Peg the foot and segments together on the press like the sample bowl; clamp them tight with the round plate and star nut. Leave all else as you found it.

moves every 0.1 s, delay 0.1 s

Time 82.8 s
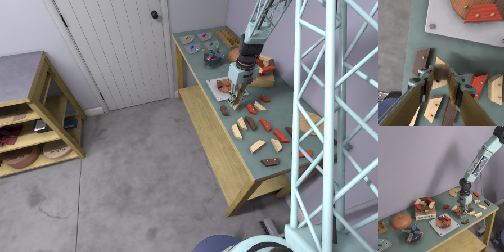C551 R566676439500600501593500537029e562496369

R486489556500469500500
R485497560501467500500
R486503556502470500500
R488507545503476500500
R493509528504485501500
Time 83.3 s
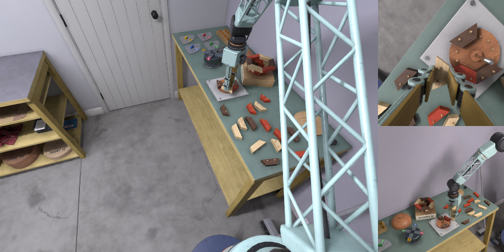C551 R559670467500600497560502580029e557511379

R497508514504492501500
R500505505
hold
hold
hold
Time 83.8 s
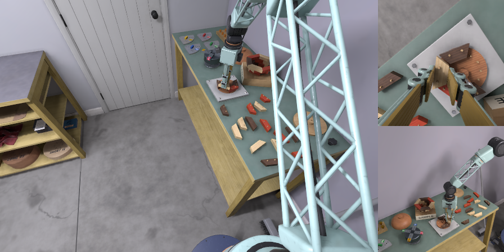C551 R557673476500600500547500588029e556516382

hold
R501504501
R501507501
R501510502
R501510502
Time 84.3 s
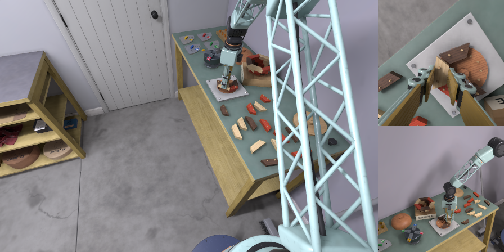C551 R557675476500600500547500588029e556518383

R501510501
R501508500
R500506500
R500507500
R500509500
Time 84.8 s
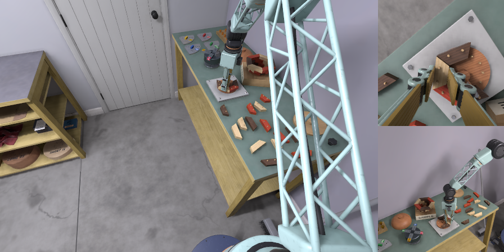C551 R557679476500600500547500588029e556520384

R500510500
R500509500
hold
hold
R500505500
R500502500500500500510
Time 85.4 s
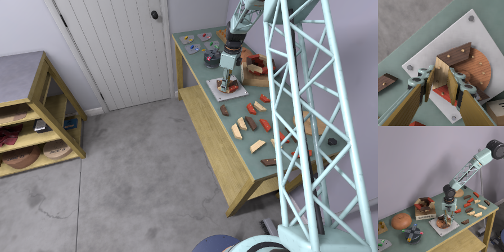C551 R557680477500600500547500588029e556521385

R500501499500500500505
hold
hold
R500498501
R500493501
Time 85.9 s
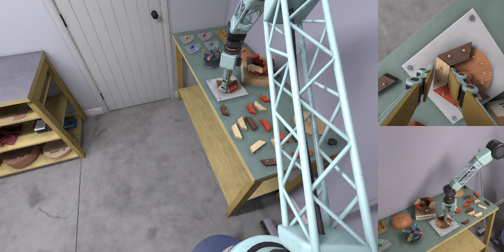C551 R557680476500600500547500588034e556521385

R500486500
R500471498
R502459496500501500500
R507456487500504500500
R513465476499506501506
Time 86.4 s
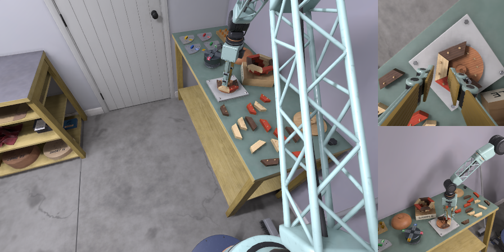C551 R558665475500600501548499588034e556513380

R521480464499509501500
R526492454499512500500
R528498449498513500500
R529499447498513500500
R530500447498513500500
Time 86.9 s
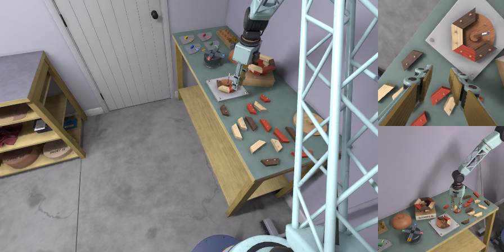C551 R571658452500600502565499576040e563493367

R530500447498514500500
R530500447497514499500
R530500446497513499500
R530500446497513500500
R530500447498513500500
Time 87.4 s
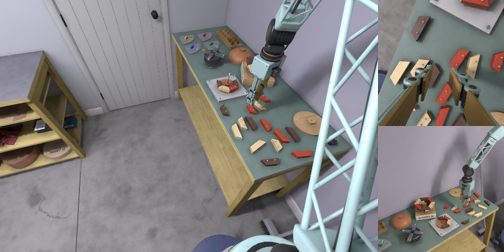C551 R589657419499600502584499554040e576477350

R529504448498513499500
R529509447497514499500
R530517447497514499500
R530524448497513500500
R528528450498512500500
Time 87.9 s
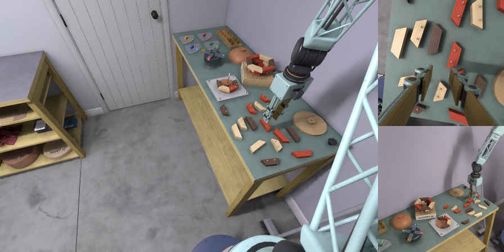C551 R605664390499600501595500531040e589473342

R525528456498511499500
R518527467498508499500
R511525480498505499500
R505518491498503499500
R501510497
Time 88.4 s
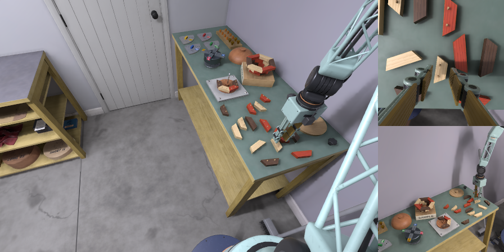C551 R614677375499600501598500518040e600478343

hold
hold
hold
hold
R500502500
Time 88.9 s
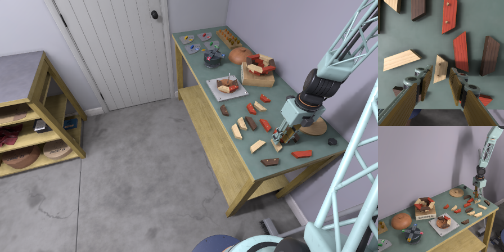C551 R614678375500600500598500518040e601480345

R500504499
R500510500
R501514500
R501516500
R500515499
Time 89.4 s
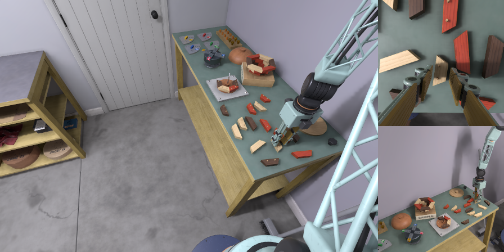C551 R614684375500600499598500518040e603485349

R500511500
R500506500500500500480
hold
R500500500
hold
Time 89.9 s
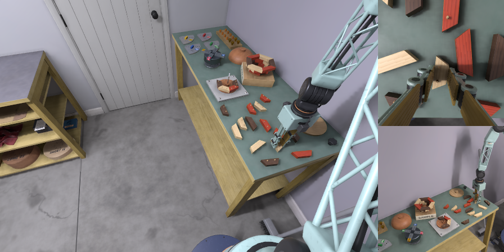C551 R614687375500600499598500518029e604488351

hold
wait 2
R500496500
R500491500
R499483500
R499477501
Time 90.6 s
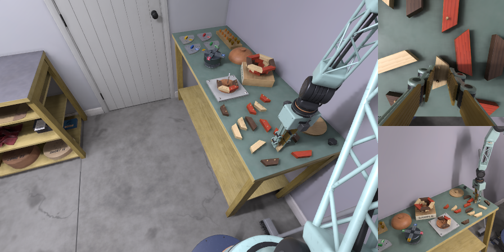C551 R614684375500600500598500518029e602484349

R498472505500503500500
R496472513500507500500
R490472527499513500500
R485472541499520500500
R482472551500525500500
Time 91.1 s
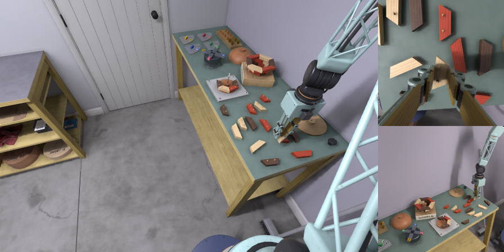C551 R612671381500600500600500506029e595476342

R481473557501528500500
R479473559501529501500
R479474559502530501500
R479481560502530501500
R479488560502529500500
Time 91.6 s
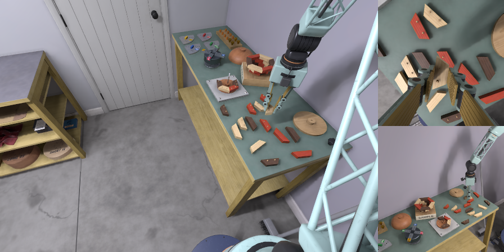C551 R601655411501600498589498454029e582475346

R479496560502529500500
R479499559503530500500
R480502560503530500500
R480503559503529500500
R480503559503529500500
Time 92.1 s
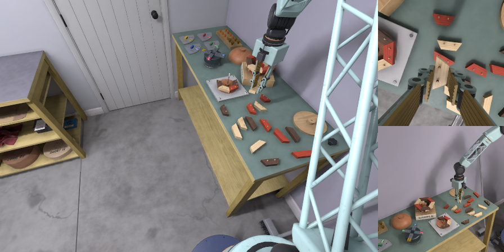C551 R589651446501600497545497411029e573491363

R479502559503530500500
R479502559503530500500
R479502559503529500500
R480503559504529500500
R481504557503528500500
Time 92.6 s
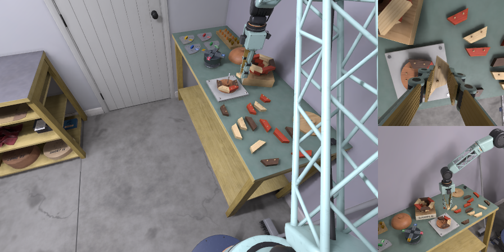C551 R578651475501600497495497400029e568508376

R483507550503525500500
R486512541503520500500
R492520526503513500500
R496526513503506500500
R499529505
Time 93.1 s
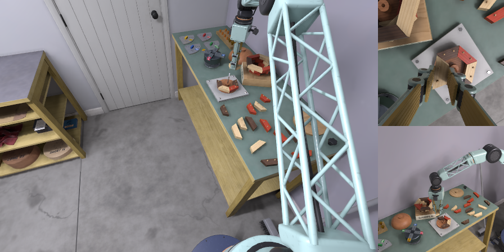C551 R570656499501600497454498411029e563533390

R500529501
R500529500
R500525500
R500518500
R500510500
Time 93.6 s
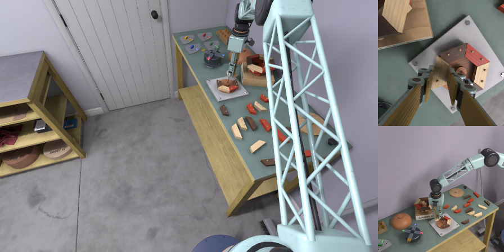C551 R570672500500600499453500412029e563540393

R500503500
hold
hold
R500502500500501501500
R499506500
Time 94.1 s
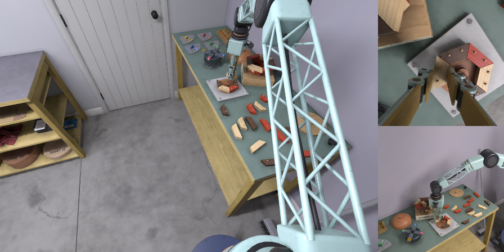C551 R570673500500600500453500412029e563541393

R499510499
R499511498
R499509499501500500500
R499507499
R500506499
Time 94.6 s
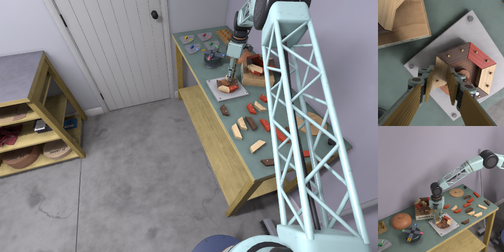C551 R569678500500600500452500412029e563542393

R500507500
R500509500
R500511500
hold
hold
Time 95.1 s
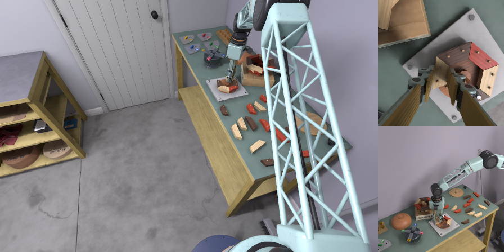C551 R569680500500600500452500412029e563544394

R500505500
R500502500500500500510
R500501500500500500505
hold
hold
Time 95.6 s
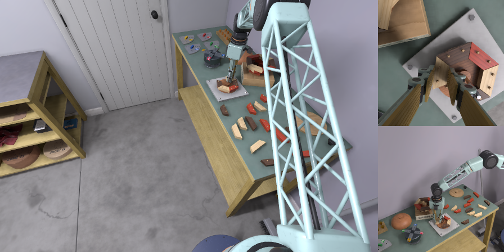C551 R569680500500600500452500412031e563543394

R500499500
R500493500
R500485500
R501471500
R504459498500501500500
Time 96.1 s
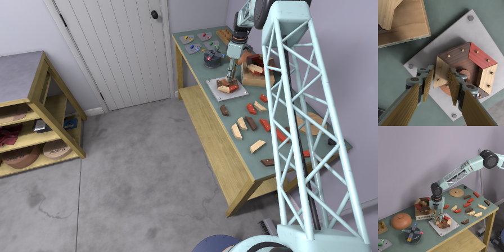C551 R569677500500600500452500412034e563541393

R512457490499504500500
R522464483499506500500
R534479474499509500500
R543491467499512500506
R547499464499513500500
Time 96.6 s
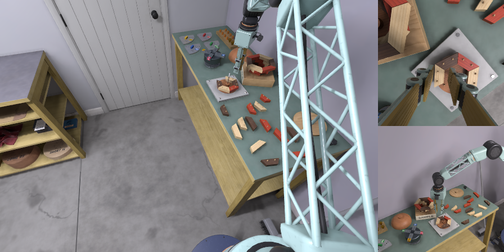C551 R581658491500600501442501418034e571520383

R548500462499514500500
R548503462499514500500
R548511463498513500500
R545523465498513500500
R541534468498512499500
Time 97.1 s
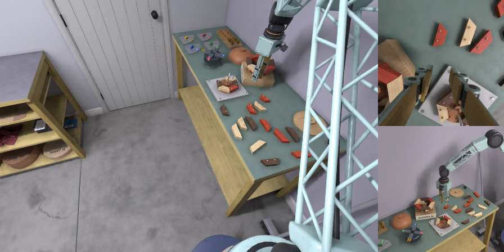C551 R605660472499600502425501434040e584510375

R530538477498508499500
R518535486499505499500
R508525493
R502513498
R500505500
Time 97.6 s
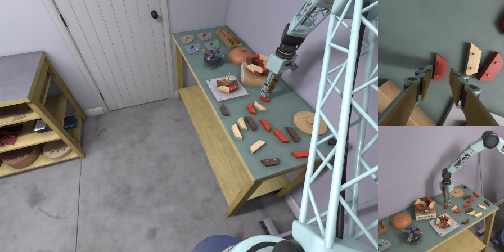C551 R619677461499600501416500445040e594515375

hold
hold
hold
R499502500
R499504500
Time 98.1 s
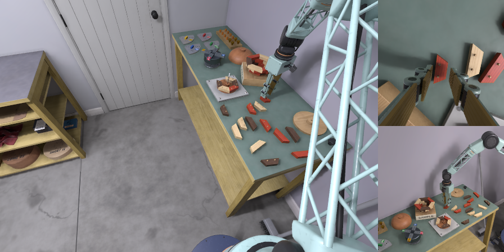C551 R619679461500600500416500445040e594516376

R500509501
R500514501
R500516500
R500515500500500500500
R500510500
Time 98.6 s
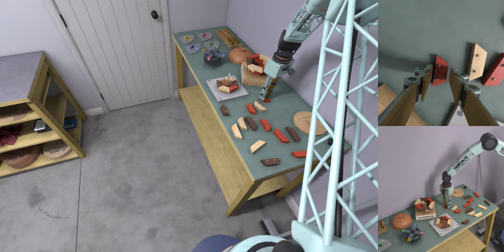C551 R619684461500600500416500445040e595520378

R500506500500500500480
hold
hold
hold
hold
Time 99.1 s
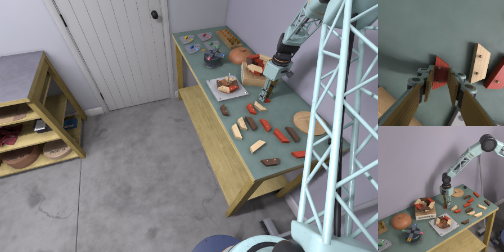C551 R619687461500600500416500445029e595522379

hold
hold
R500496500
R500491500
R500483500
R499476501500499500500
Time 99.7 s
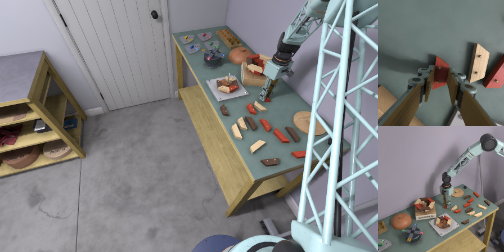C551 R619685461500600500416500445029e595520378

R495472503499496500500
R489470507499492500500
R477471514499485500500
R465472521499477500500
R457472528500470500500
